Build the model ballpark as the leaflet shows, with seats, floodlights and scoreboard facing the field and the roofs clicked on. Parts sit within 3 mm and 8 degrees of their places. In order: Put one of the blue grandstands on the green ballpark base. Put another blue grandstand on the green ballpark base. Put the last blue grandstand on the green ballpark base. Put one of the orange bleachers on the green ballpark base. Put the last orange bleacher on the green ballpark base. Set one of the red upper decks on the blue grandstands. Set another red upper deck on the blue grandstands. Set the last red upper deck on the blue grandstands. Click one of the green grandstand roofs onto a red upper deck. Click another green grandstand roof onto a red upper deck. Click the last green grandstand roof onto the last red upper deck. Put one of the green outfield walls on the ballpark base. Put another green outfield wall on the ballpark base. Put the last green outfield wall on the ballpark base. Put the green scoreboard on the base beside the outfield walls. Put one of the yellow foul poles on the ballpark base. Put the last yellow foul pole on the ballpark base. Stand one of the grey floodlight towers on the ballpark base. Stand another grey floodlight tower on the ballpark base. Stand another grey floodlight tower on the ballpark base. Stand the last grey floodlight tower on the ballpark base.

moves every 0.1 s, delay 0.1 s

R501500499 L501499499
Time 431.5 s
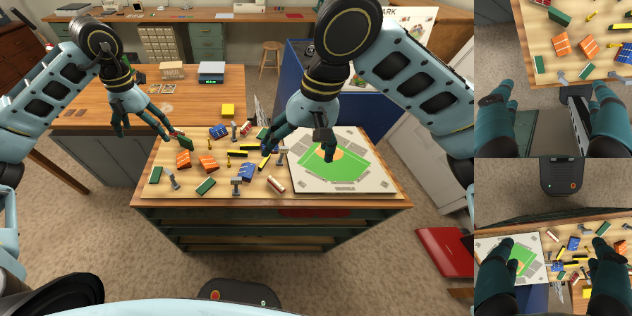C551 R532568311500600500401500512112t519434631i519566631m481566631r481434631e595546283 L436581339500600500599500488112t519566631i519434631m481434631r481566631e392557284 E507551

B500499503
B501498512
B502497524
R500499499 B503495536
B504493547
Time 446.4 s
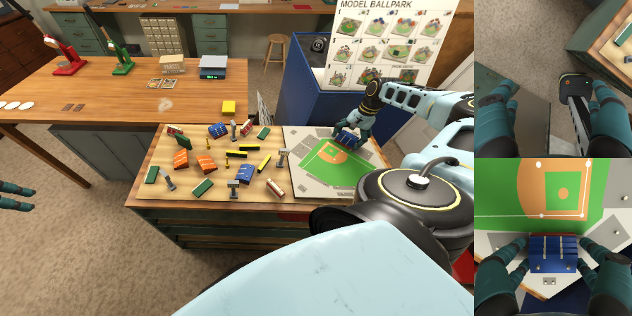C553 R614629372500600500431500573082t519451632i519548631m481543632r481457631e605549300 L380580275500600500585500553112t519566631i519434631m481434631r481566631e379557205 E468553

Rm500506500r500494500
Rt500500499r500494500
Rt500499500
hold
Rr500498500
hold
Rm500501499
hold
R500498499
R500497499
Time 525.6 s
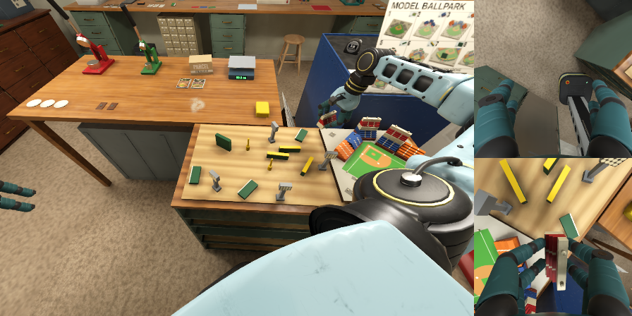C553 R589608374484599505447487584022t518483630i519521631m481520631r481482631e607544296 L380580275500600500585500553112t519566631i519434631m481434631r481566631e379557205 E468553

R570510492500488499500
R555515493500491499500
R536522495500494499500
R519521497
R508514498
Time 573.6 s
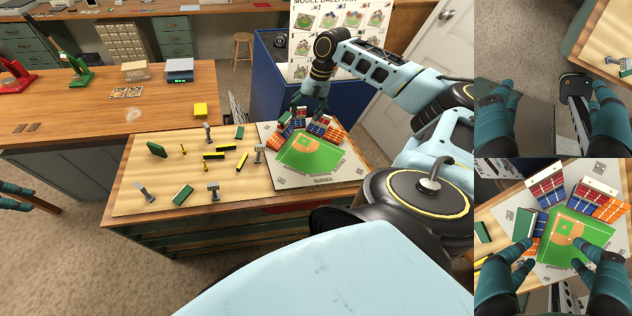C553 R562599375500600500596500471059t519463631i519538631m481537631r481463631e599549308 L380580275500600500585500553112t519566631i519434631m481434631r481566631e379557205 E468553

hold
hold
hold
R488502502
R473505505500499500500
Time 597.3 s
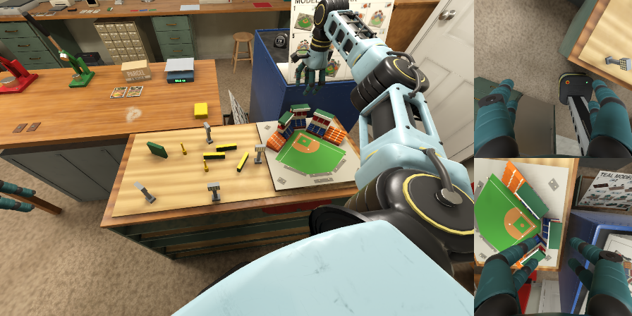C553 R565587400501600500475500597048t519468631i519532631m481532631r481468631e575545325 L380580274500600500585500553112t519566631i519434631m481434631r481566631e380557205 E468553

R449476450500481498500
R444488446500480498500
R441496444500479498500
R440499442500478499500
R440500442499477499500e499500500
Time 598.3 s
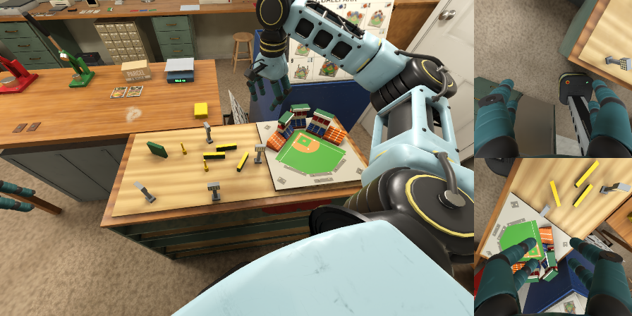C553 R518576357506600507424500565048t519468631i519532631m481532631r481468631e580545323 L380580274500600500585500553112t519566631i519434631m481434631r481566631e380557205 E468553

R463552463500482500500
R474566474500484500500e494518503
R485575484500487500500e497519501
R493578490500489500500
R498576494500493501500
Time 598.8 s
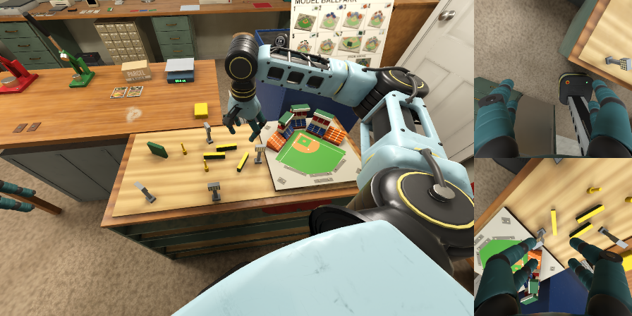C553 R506596346506599509412501547048t519468631i519532631m481532631r481468631e577551325 L380580274500600500585500553112t519566631i519434631m481434631r481566631e380557205 E468553

R500570496
R500559497
R501547498
R501530498
hold
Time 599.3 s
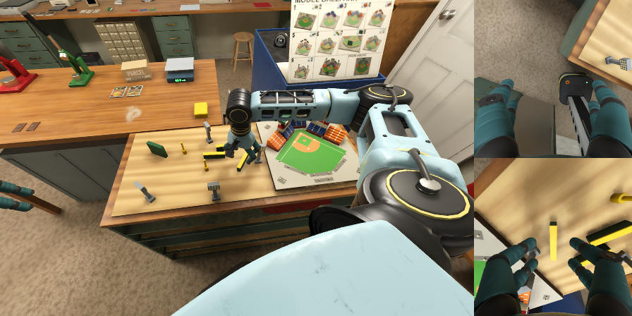C553 R505623345505599509409501542048t519468631i519532631m481532631r481468631e576558324 L380580274500600500585500553112t519566631i519434631m481434631r481566631e380557205 E468553

R500506499
hold
hold
R501500499
R501502499t500505500i500495500m500495500r500505500
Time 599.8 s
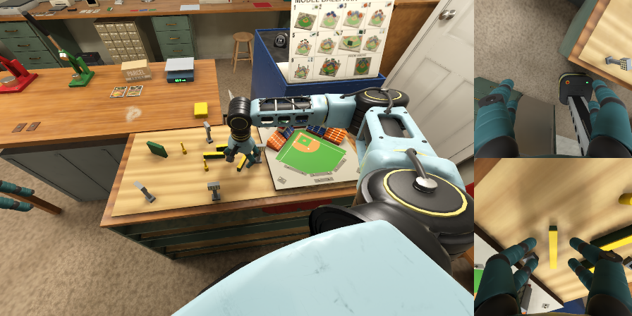C553 R505627345505599509409500542048t519468631i519532631m481532631r481468631e576559324 L380580274500600500585500553112t519566631i519434631m481434631r481566631e380557205 E468553

R501508499
R500512499t500505500
R500514499t500505500i500496500m500495500r500505500
R500513500t500506500i500496500m500495500r500505500
R500510499t500506500i500495500r500505500
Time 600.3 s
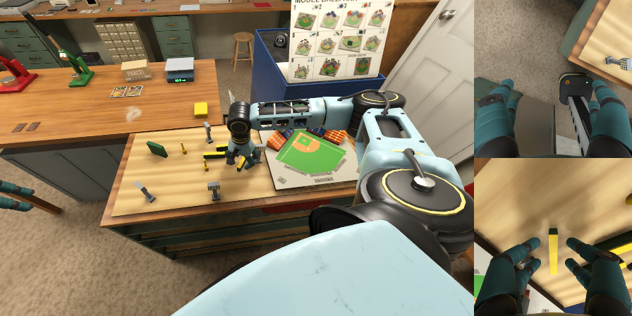C553 R505631345505599509409500542036t519475631i519527631m481527631r481473631e576561324 L380580274500600500585500553112t519566631i519434631m481434631r481566631e380557205 E468553

R501507499t500506500i500496500m500496500r500505500
Rt500506500i500496500m500496500r500505500
Rt500506500i500496500m500496500r500505500
Rt500506500i500496500m500496500r500505500
Rt500506500i500496500m500496500r500505500
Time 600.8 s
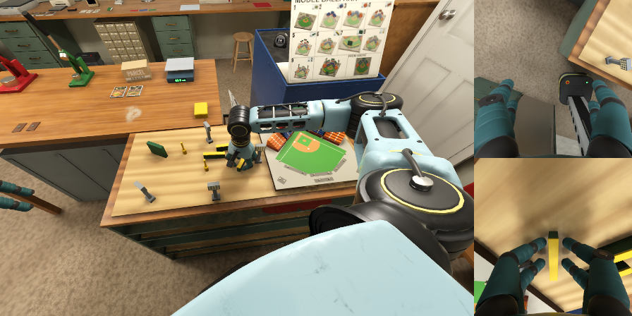C553 R505633345505599509409500542021t519484631i519521631m481521631r481480631e576562324 L380580274500600500585500553112t519566631i519434631m481434631r481566631e380557205 E468553

Rt500506500i500496500m500496500r500505500
Rt500506499i500496500m500496500r500505500
Rt500506499i500496500m500496500r500505500
Rt500501499i500501500m500496500r500505500
Rm500496500r500505500
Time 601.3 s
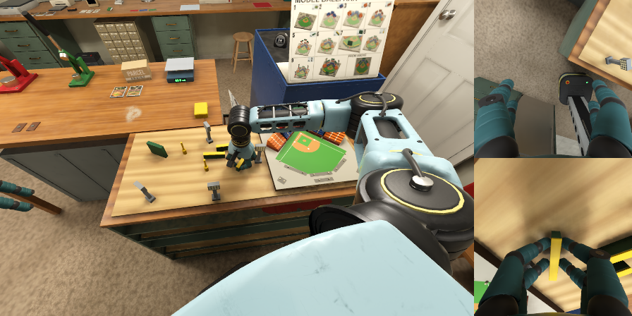C553 R505633345505599509409500542011t519491631i519518631m481516631r481487631e576562324 L380580274500600500585500553112t519566631i519434631m481434631r481566631e380557205 E468553

Rt500503499i500495499m500496499r500503499
Rt500510496i500484494m500487494r500512494
Rt500516493i500475490m500478490r500521489
Rt500517491i500474487m500475487r500524486
Rm500476488
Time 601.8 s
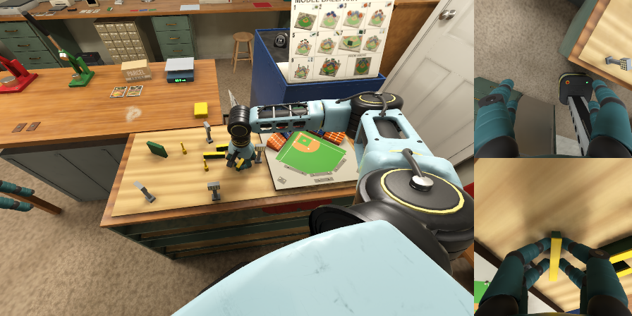C553 R505633345505599509409500542008t519492631i519516631m481514631r481489631e576562324 L380580274500600500585500553112t519566631i519434631m481434631r481566631e380557205 E468553

Ri500475488r500523488
R500497499t500516492
R500485499
R500470499500499500500
R501451499500494500500e505480501
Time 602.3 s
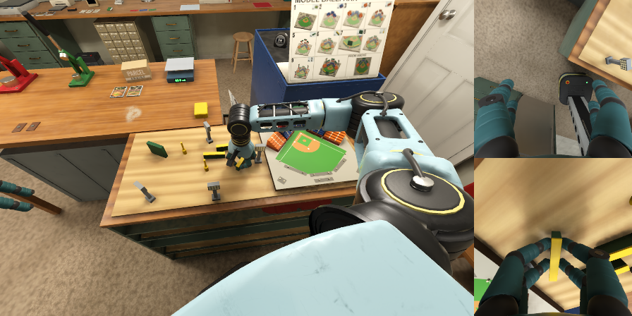C553 R505631345505599509409500542008t519492630i519516631m481514631r481490630e576561324 L380580274500600500585500553112t519566631i519434631m481434631r481566631e380557205 E468553

R504437499500486500500e509477499
R510429498500477500500e513475496
R518429496500469499500
R534442494500462499500
R550459491500458499500
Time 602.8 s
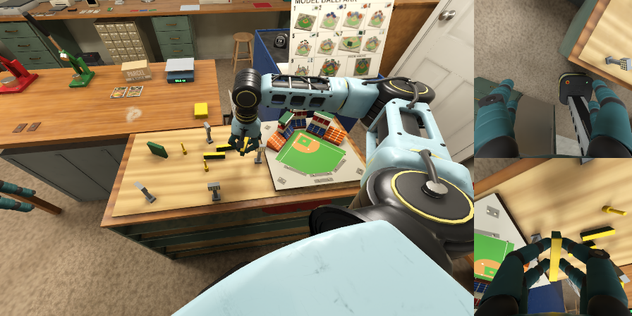C553 R508606344501599511401500516008t519492630i519516631m481514631r481490630e581553322 L380580274500600500585500553112t519566631i519434631m481434631r481566631e380557205 E468553

R563478489499455499500
R570492487499454499500
R572504487499454499500
R572514487500454499500
R568526488500455499500e536492434
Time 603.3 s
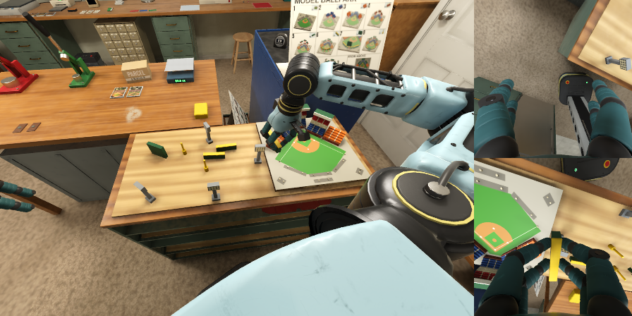C553 R537600340494599509415500448008t519492630i519516631m481514631r481490630e607546297 L380580275500600500585500553112t519566631i519434631m481434631r481566631e379557205 E468553

R562536489500457499500e526492441
R550545491500462499500e516494458
R537550493500468499500
R523547495500476499500
R512540496501484499500
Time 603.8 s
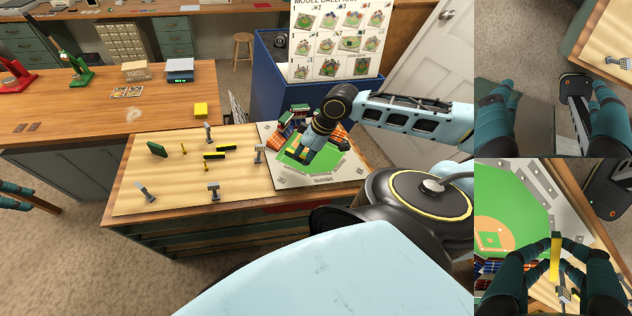C553 R555616337491599505449500414008t519492630i519516631m481514631r481490630e613544282 L380580275500600500585500553112t519566631i519434631m481434631r481566631e379557206 E468553

R506525497501491499500
R502512498
hold
hold
hold
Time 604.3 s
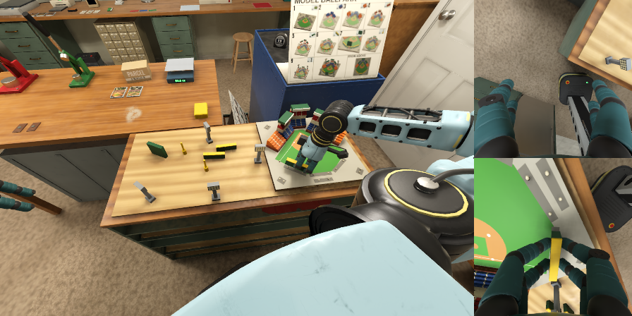C553 R557624336491599505459501409008t519492630i519516631m481514631r481490630e613543282 L380580275500600500585500553112t519566631i519434631m481434631r481566631e379557205 E468553

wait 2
R500504499499499500500
R500508499
R500510499t500515493m500476487r500522488
R501508499
R501508499
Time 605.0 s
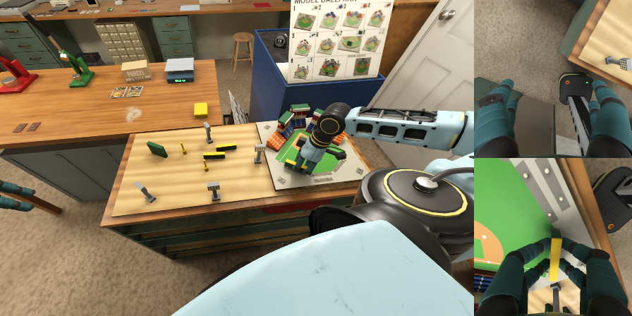C553 R557627336491600504460500408008t519492630i519516631m481514631r481490630e613544284 L380580275500600500585500553112t519566631i519434631m481434631r481566631e379557205 E468553

R500507499
R500505499
R500503499
hold
hold
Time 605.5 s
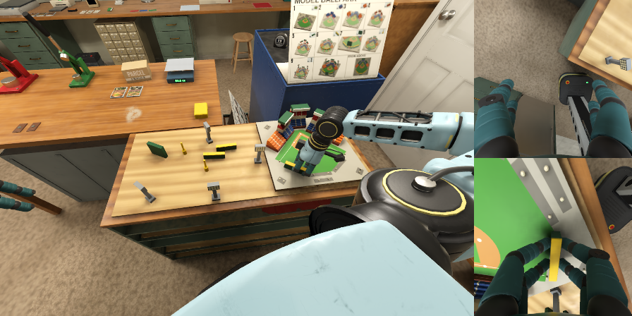C553 R557629336491600504460500408008t519492630i519516631m481514630r481490630e613544285 L380580275500600500585500553112t519566631i519434631m481434631r481566631e379557205 E468553

R500499499t500512495i500480492m500481492r500517492
R500498499t500504499i500493498m500494498r500506498
R500497499t500499500i500501500m500501500r500499500
R500494499t500497500i500503500m500503500r500497500
R499482500500499501500t500495500i500505500m500505500r500495500
R495468502500497501500t500481500i500516500m500516500r500484500
R482454508500493501500i500513500m500514500r500486500
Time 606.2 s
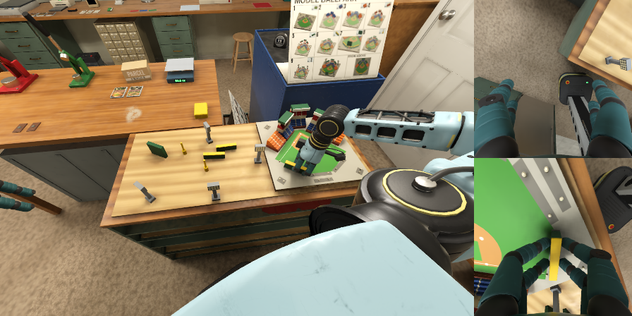C553 R557627336491599504460500408014t519489631i519519631m481517631r481486631e613543284 L380580275500600500585500553112t519566631i519434631m481434631r481566631e379557205 E468553

R467449515500490502500t500488500i500506500m500508500
R450454523501486503500i500499500m500501500
R438465529501484503500
R429477533501482503500
R425487535501480504500
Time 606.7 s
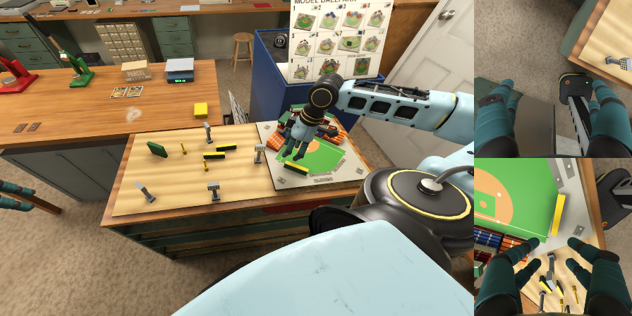C553 R543609343488599503474500403040t519473631i519529631m481528631r481473631e609546294 L380580275500600500585500553112t519566631i519434631m481434631r481566631e379557206 E468553

R423495535501480504500e446514563
R423501535501481505500e441510556
R423508535501482504500
R427516533501483504500
R438530528502486503500
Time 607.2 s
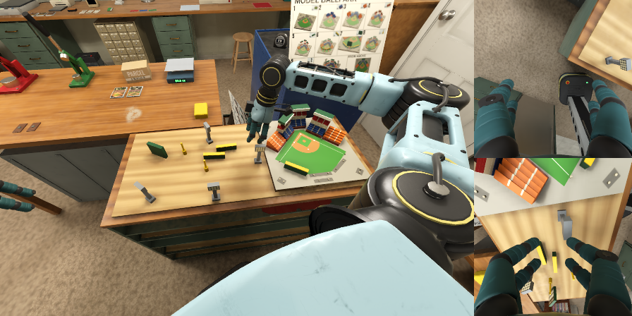C553 R512608358482598498502499400039t519473631i519528631m481527631r481473631e587551319 L380580275500600500585500553112t519566631i519434631m481434631r481566631e380557205 E468553

R453542521502489503500
R472546512
R487543505
R497530501
hold
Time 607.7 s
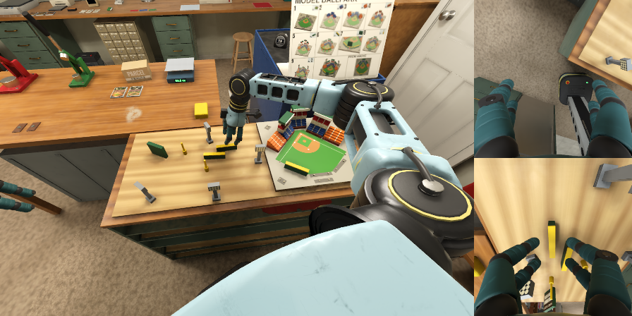C553 R494623366480598496516499401039t519473631i519528631m481527631r481472631e569558327 L380580274500600500585500553112t519566631i519434631m481434631r481566631e380557205 E468553

hold
hold
hold
hold
R501506499t500505500i500494500m500495500r500504500
R501511499500499500500
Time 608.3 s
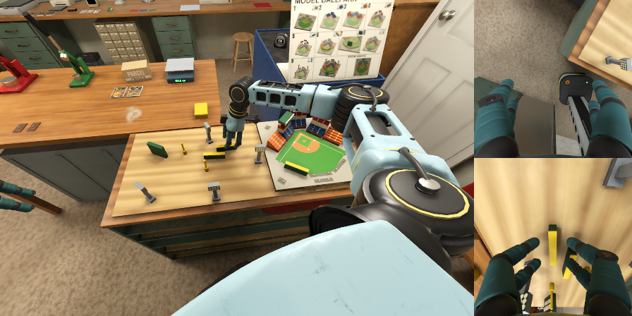C553 R493627367479598497516500401039t519473631i519528631m481527631r481472631e568560327 L380580274500600500585500553112t519566631i519434631m481434631r481566631e380557205 E468553

R501515499t500505500m500495500r500505500
R501515500t500505500i500494500m500495500r500504500
R500512500t500505500i500494500m500495500r500504500
R500509499t500505500i500494500m500495500r500504500
Rt500505500i500494500m500495500r500504500
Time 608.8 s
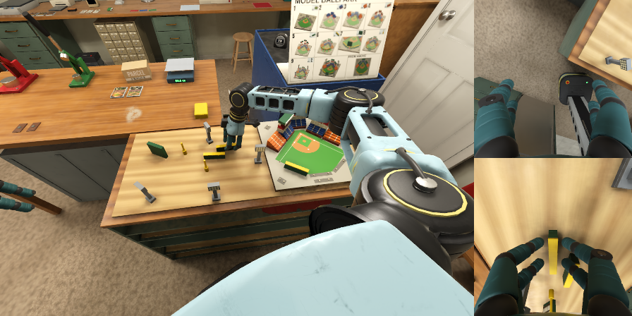C553 R493632367480598496517500401023t519480631i519520631m481521631r481478631e567562327 L380580274500600500585500553112t519566631i519434631m481434631r481566631e380557205 E468553

Rt500505500i500494500m500495500r500504500
Rt500505500i500494500m500495500r500504500
Rt500505500i500494500m500495500r500504500
Rt500501500i500499500m500495500r500504501
Rm500495500r500499500
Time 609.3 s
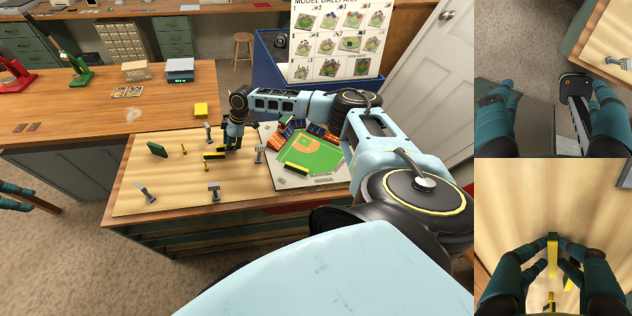C553 R493633367480598497517500401011t519486632i519513632m481514631r481484631e567562327 L380580274500600500585500553112t519566631i519434631m481434631r481566631e380557205 E468553

Rt500505498i500492497m500495498r500504499
Rt500512495i500482492m500487494r500513494
Rt500518492i500474487m500479489r500523489
Rt500519491i500472485m500477487r500525487
Rr500524488
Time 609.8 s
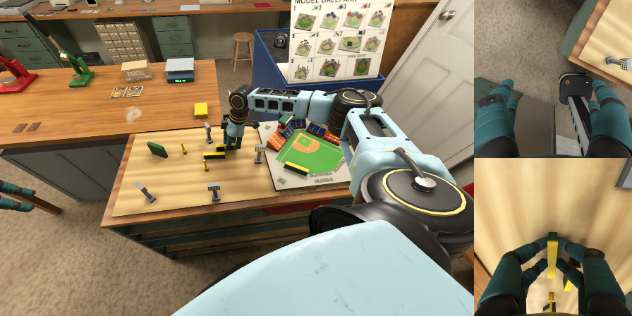C553 R493633367480598497517500401008t519487631i519512632m481511631r481486630e567562327 L380580274500600500585500553112t519566631i519434631m481434631r481566631e380557205 E468553

hold
R501492499500502500500
R502479499500505500500i500473485
R505461498500511500500e512483499
R510446496500519500500e519477497
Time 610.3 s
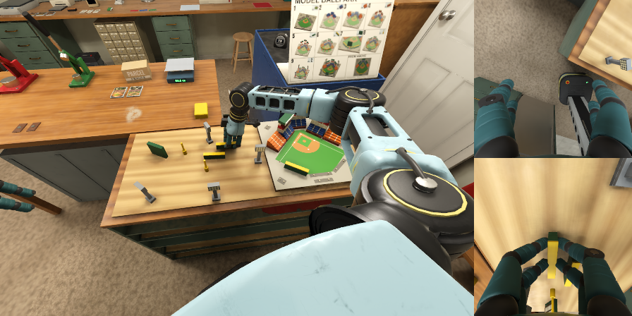C553 R494630367479598497514500401008t519488631i519512632m481510631r481486630e568562327 L380580274500600500585500553112t519566631i519434631m481434631r481566631e380557205 E468553

R521440493500527500500
R536443489500534500500
R550455485499538500500
R560470482499542500500
R566483481499544500500
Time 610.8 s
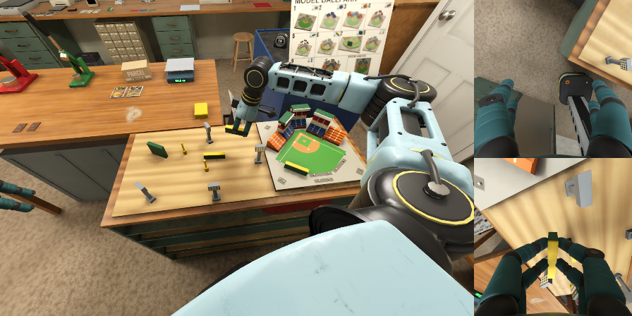C553 R506608363480598507471501404008t519488631i519512632m481510631r481486630e581553322 L380580274500600500585500553112t519566631i519434631m481434631r481566631e380557205 E468553

R568493480499546500500
R568498480499548500500
R568500480499549499500
R568501480499549499500
R568502481499549499500
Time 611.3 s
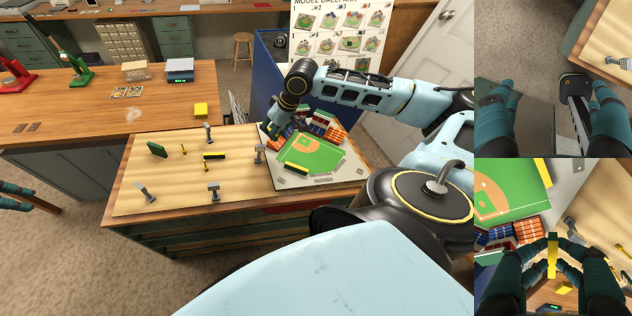C553 R536606355489598519414500449008t519488631i519512632m481510631r481486630e605547301 L380580275500600500585500553112t519566631i519434631m481434631r481566631e380557205 E468553

R567503481499549500500e526492452
R568505481499549500500e521495453
R568507480499548500500
R569509480499547499500
R569512480499545499500
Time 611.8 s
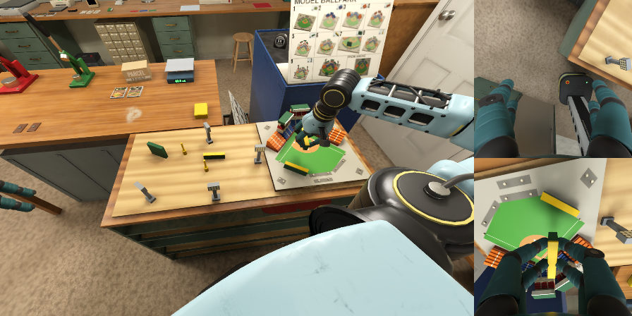C553 R564608348503598521401500515008t519488631i519512632m481510631r481486630e614545280 L380581275500600500585500553112t519566631i519434631m481434631r481566631e379557205 E468553

R570516480500543499500
R566521482500539499500
R559527483500533499500
R546530487500526499500e501500486
R531532490500519499500
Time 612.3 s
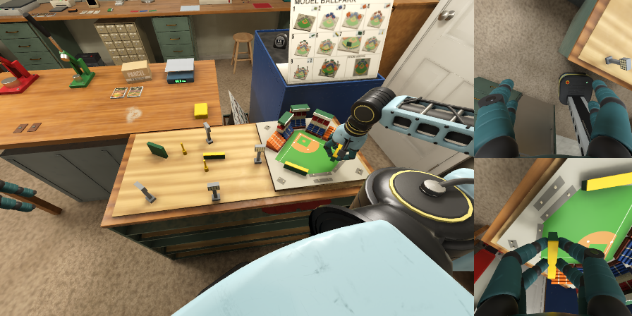C553 R589616342513598516420500561008t519488631i519512632m481510631r481486630e616542268 L380581275500600500585500553112t519566631i519434631m481434631r481566631e379557205 E468553

R518526494500513499500
hold
R503506498
hold
hold
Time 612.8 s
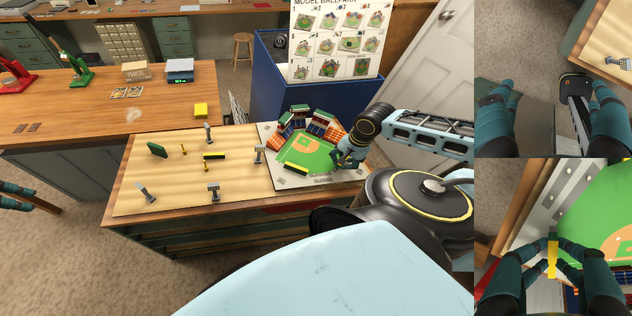C553 R595625340516598514430501572008t519488631i519512632m481510631r481486630e616542267 L380581275500600500585500553112t519566631i519434631m481434631r481566631e379557205 E468553

hold
R499504499500499501500t500517492
R499508499500498502500
R500510499
R500509499
R500508499
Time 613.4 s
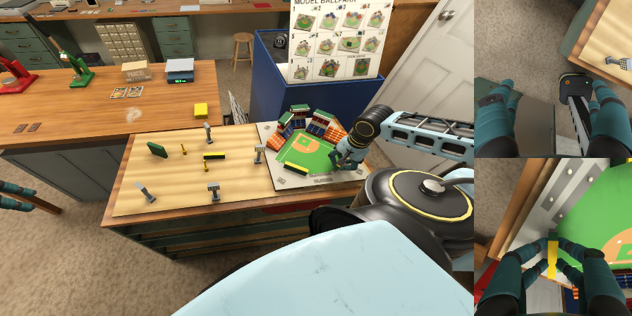C553 R595627340514598514429500571008t519488631i519512632m481510631r481486630e616543268 L380581275500600500585500553112t519566631i519434631m481434631r481566631e379557205 E468553

R500507499
R500505499
hold
hold
hold
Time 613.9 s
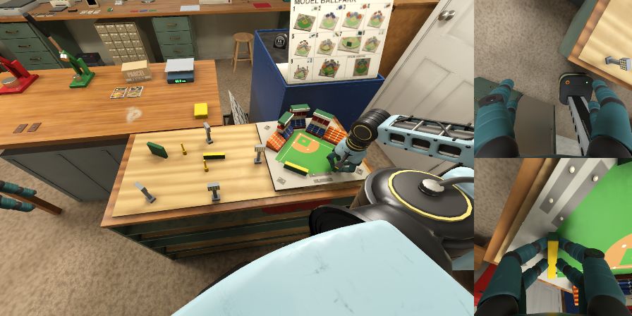C553 R595629340514598514429500571008t519488631i519512632m481510631r481486630e616543269 L380581275500600500585500553112t519566631i519434631m481434631r481566631e379557205 E468553

R500499499t500509497i500485494m500488495r500512495
R500498499t500499500i500500501m500501500r500501500
R500497499t500498500i500502500m500502500r500498500
R499494499501499500500t500496500i500504500m500504500r500496500
R497484499501497500500t500490500i500512499m500511500r500489500
R491472500500493500500t500486499i500516498m500516499r500484500e501499490
R475463502499486501500t500489500i500512499m500513500r500489501
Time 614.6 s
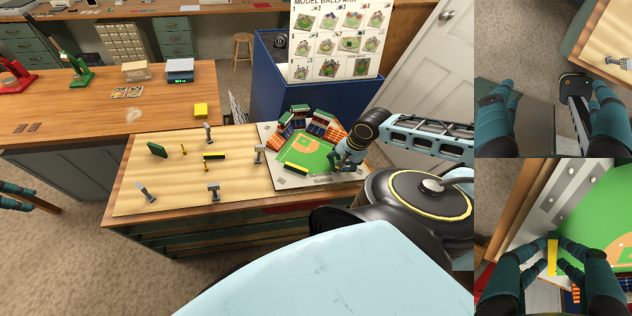C553 R594627340514598515428499570018t519483631i519517632m481515631r481482631e616542268 L380581275500600500585500553112t519566631i519434631m481434631r481566631e379557205 E468553

R457461504499479501500i500506499m500507500r500496500
R441466507499472501500t500499500i500501500
R432473508499466500500r500501500
R428480508498462500500
R426485508498459501500
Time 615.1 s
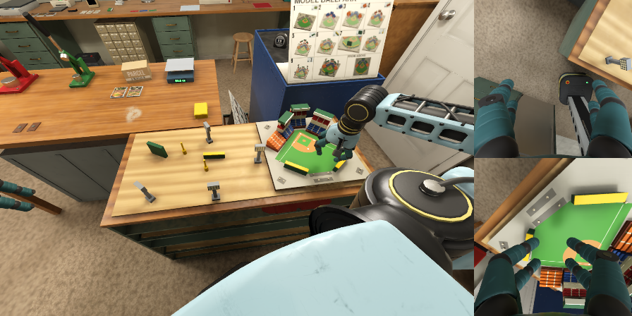C553 R577613343508598517411500545039t519473631i519528631m481527631r481472631e615542272 L380580275500600500585500553112t519566631i519434631m481434631r481566631e379557206 E468553

R426489508498457501500
R427492508498456501500
R427494508498455500500
R427495508499454500500
R427496508499453500500
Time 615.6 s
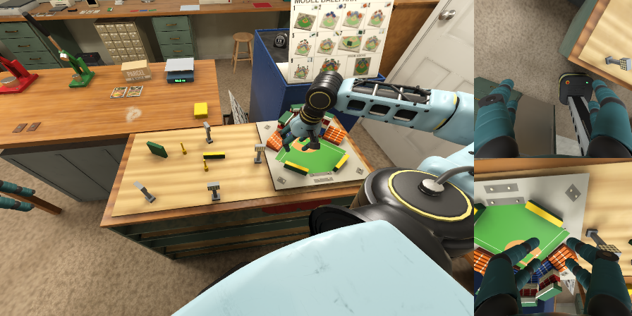C553 R546608347498599516401500485039t519473631i519528631m481527631r481472631e609546293 L380580275500600500585500553112t519566631i519434631m481434631r481566631e379557205 E468553

R428496508499453500500
R428497508499454500500e453510551
R427498508499455500500e447506548
R426499509499456500500
R426501509500457499500
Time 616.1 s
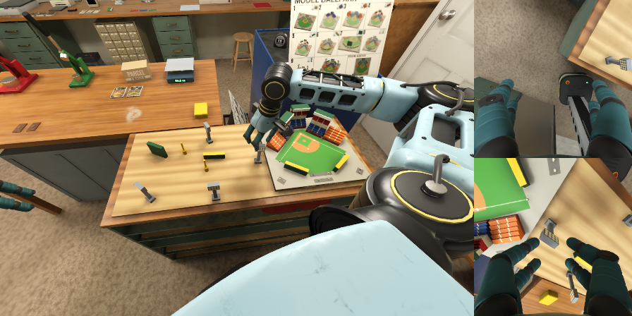C553 R513607351490599508436500423039t519473631i519528631m481527631r481472631e587551319 L380580275500600500585500553112t519566631i519434631m481434631r481566631e380557205 E468553

R426508509500459499500
R429518508501462500500
R440532507501466500500
R454542505501471500500
R472545503501478500500
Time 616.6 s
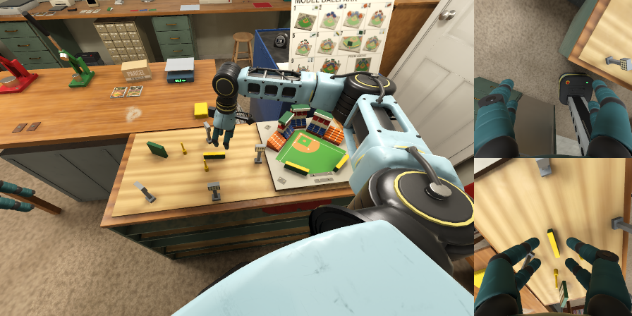C553 R486612354489599501483499402039t519473631i519528631m481527631r481472631e565555329 L380580274500600500585500553112t519566631i519434631m481434631r481566631e380557205 E468553

R486541502501485500500
R496528501501491501500
R500515500
hold
hold
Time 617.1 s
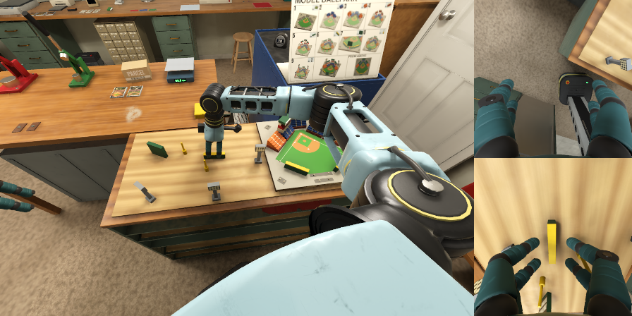C553 R478627355490599499505499400039t519473631i519528631m481527631r481472631e556561330 L380580274500600500585500553112t519566631i519434631m481434631r481566631e380557205 E468553

hold
hold
hold
R501505501t500504500i500495500m500495500r500505500
R502511501
R502515501t500504500i500495500m500495500r500505500
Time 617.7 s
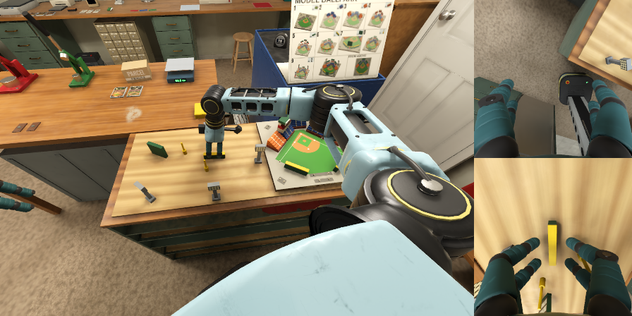C553 R479629355489599499505500400033t519475631i519525631m481525631r481475631e556561329 L380580274500600500585500553112t519566631i519434631m481434631r481566631e380557205 E468553

R501515500t500504500i500495500m500495500r500505500
R501512499t500504500i500495500m500495500r500505500
R501508499501501500500t500504500i500495500m500495500r500505500
R501505499t500504500i500495500m500495500r500505500
Rt500504500i500495500m500495500r500505500
